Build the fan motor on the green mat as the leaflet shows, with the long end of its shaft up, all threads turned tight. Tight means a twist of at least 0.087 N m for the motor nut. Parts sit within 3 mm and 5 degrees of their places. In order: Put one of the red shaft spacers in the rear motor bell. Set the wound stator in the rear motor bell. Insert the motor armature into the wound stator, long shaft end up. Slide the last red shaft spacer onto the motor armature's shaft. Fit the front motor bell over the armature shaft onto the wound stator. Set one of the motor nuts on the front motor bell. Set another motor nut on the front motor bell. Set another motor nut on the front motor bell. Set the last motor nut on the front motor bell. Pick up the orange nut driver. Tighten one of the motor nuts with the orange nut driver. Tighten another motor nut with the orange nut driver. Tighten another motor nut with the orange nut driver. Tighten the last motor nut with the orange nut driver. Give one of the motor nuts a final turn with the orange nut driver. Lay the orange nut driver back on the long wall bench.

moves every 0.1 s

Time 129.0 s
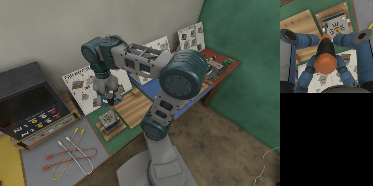C548 R463619347500600500407500536042t500469657i530500657m500531657r469500657e526551311

R500500500500444500500
R500500500500444500500
R500500500500444500500
R500500500500443500500
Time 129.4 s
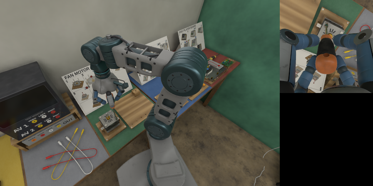C548 R463619347500600500410500455042t500469657i530500657m500531657r469500657e527550313

R500500500500443500500
R500500500500444500500
R500500500500444500500t500504500i497500500m500496500r504500500
R501500500500443500500t500502500i496500499m500495499r504500499
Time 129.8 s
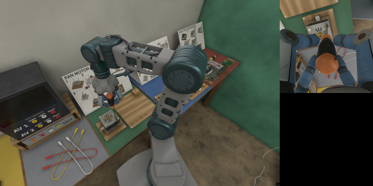C548 R463620347501600500474500404039t500471657i529500657m500529657r471500657e527550315

R500500500500447501500t500503500i496500500m500496500r503500500
R500499500500467501500t500504500i496500500m500496500r504500500
R500499500500487500500m500496501r503500501
Rt500504500i496500500m500496500r503500500
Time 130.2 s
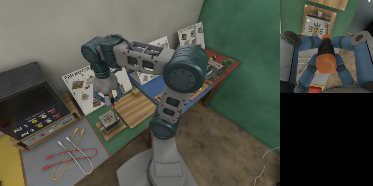C548 R463619347500600500515500401031t500475657i526500657m500525658r475500657e528550315

Rt500499500i496500500m500501500r504500500
Rt500501499i498500499m500497498r502500499
Rt500505498i493500497m500491496r507500497
R500501500500504500500t500509497i487500494m500485494r513500494
R500500500500523500500t500510496i485500493m500484493r515500493
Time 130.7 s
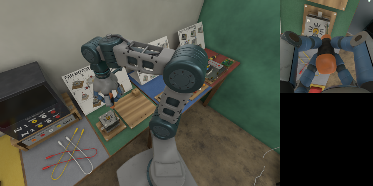C548 R463619347500600500512500401029t500476657i524500657m500524657r476500657e528550315

R500500500500544500500
R500500500500555500500
R500500500500557500500
R500500500500557500500
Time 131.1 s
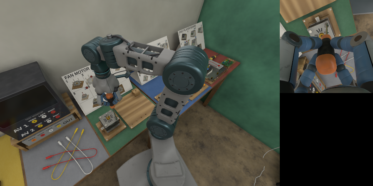C548 R463619347500600500443500418028t500476657i523500657m500523657r477500657e528550314

R500500500500557500500e499500499
R500500500500556500500
R501500500500556500500
R500500500500557500500
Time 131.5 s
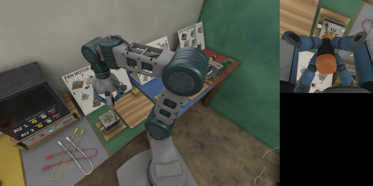C548 R464620347500600500401500487028t500476657i523500657m500523657r477500657e527550313

R499500500500557500500
R500500500500556500500
R500500500499556500500
R500500500500557500500
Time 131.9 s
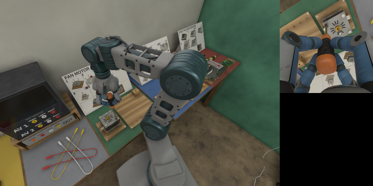C548 R463620347500600500424500565028t500476657i523500657m500523657r477500657e526551310

R500500500500557500500
R500500500500557500500
R500500500500556500500e496501494
R500500500500556500500
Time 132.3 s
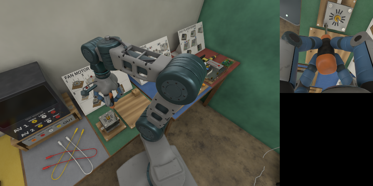C548 R463620347500600500498500600028t500476657i523500657m500523657r477500656e524551307

R501500500500557500500
R500500500500557500500
R500500500500557500500
R500500500500557500500
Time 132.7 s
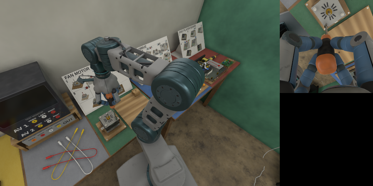C548 R464620347500600500573500568028t500476657i523500657m500523657r477500656e520552303

R500500500500556500500
R500500500501556500500e493501490
R500500500501557500500
R500500500500557500500
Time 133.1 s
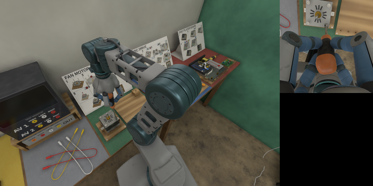C548 R464620347500600500600500491028t500476657i523500657m500523657r477500656e516552298

R499500500500553500500t500506497i490500496m500488495r510500496
R499500500500533500500t500502499i497500499m500496499r503500499e489501489
R500500500500513500500t500499500i501500500m500501500r499500500
Rt500497500i503500500m500503500r497500500
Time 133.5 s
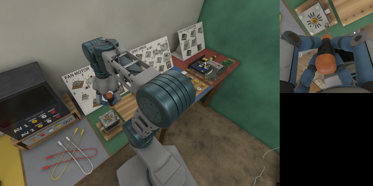C548 R463619347500600500582500443030t500475657i524500657m500524657r476500657e512552294

Rt500496500i504500500m500504500r496500500
R500500500
Ri503500500m500503500r497500500
Ri502500500m500502500
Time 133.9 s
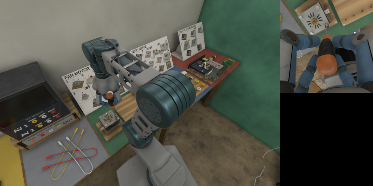C548 R463619347500600500582500443038t500471657i528500657m500528657r472500657e512553294

Rt500499500i502500500m500502500r498500500
R500500500500487500500
R500500500500465500500
R500500500500450500500t500499500i501500500m500501500
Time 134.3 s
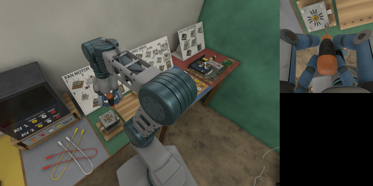C548 R463619347500600500596500473040t500470657i530500657m500530657r470500657e513552295

R501500500500445500500t500499500r499500500
R501500500500444500500t500499500
R500500500500443500500t500500501
R500500501500443500500
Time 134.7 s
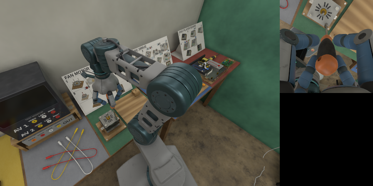C548 R463620347500600500585500553042t500470657i530500657m500530657r470500657e518552300

R500499501500444500500
R500499500499444500500
R500500500499444500500
R501501500500444500500
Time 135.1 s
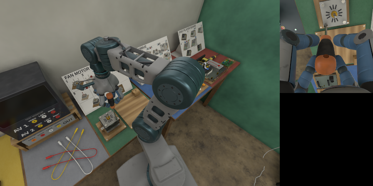C548 R463619347500600500518500598041t500470658i530500657m500530657r470500657e521552304

R500500500500443501500
R500499500499444500500
R500500500500444500500
R500501500500444500500
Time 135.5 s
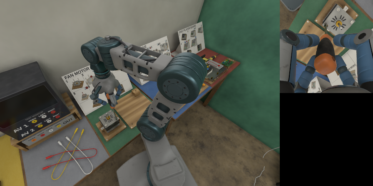C548 R464620347500600500439500579041t500470658i530500657m500530657r470500657e524551308

R500500500500444500500
R500499500500444500500
R500500500500443500500
R500500500500443500500
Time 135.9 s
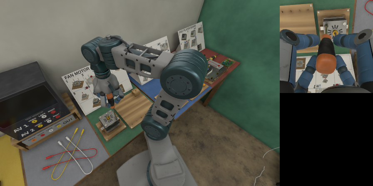C548 R463619347500600500400500507041t500470658i530500657m500530657r470500657e526551311

R500500500500444500500
R500500500500444500500
R500500500500444500500
R500500500500444500500
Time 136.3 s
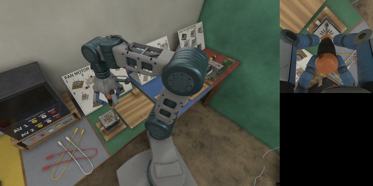C548 R463619347500600500428500431041t500470658i530500657m500530657r470500657e527550313

R500500500500444500500
R500500500500444500500t500502499i498500499m500498499r501500499
R500500500500443500500t500505498i493500498m500493498r506500498
R500500500500455500500t500505500i496500500m500496500r504500500
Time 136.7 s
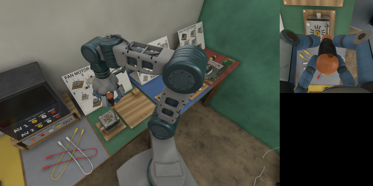C548 R463620347500600500501500400035t500473656i527500656m500527656r472500656e528550315

R501500500500478500500m500497501r502500501
R501500500500494500500t500503501i498500501m500498501r501500501
R500500500t500505500i497500501m500496501r503500501
Rt500501500i496500501m500501500
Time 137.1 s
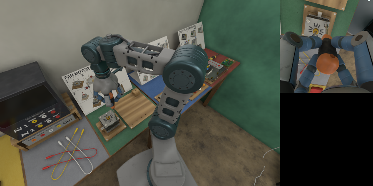C548 R464619347500600500513500401031t500476658i525500658m500526658r475500657e528550315

Rt500499500i501500501r504500501
Rm500500499r505500500
R500500500500513500500i501500499r505500500
R500500500500535500500r506500500
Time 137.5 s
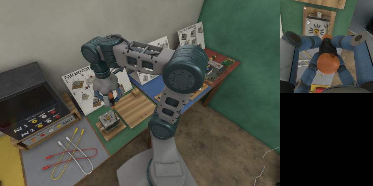C548 R463619347500600500498500400033t500475658i526500658m500527658r479500658e528550315

R500500500501550500500t500502499i495500498m500497499r503500499
R500500500501556500500t500506497i489500496m500492497r507500496
R500500500500557500500t500510496i483500493m500486494r512500493
R500500500500556500500t500510496i482500493m500485494r515500492
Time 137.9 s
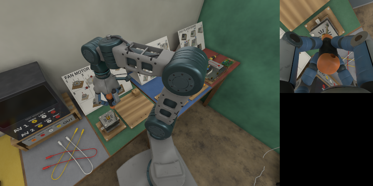C548 R464620347500600500426500433028t500477657i525500657m500524657r481500657e527550313

R500499500500556500500m500486494e499500499
R500499500500556500500
R501499500500557500500i483500492
R500499500500557500500
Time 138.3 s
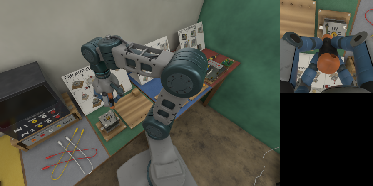C548 R464620347500600500401500510028t500477657i525500658m500524657r481500657e527550312

R499499500500556500500
R500499500500556500500
R500499500500557500500
R500500500500557500500
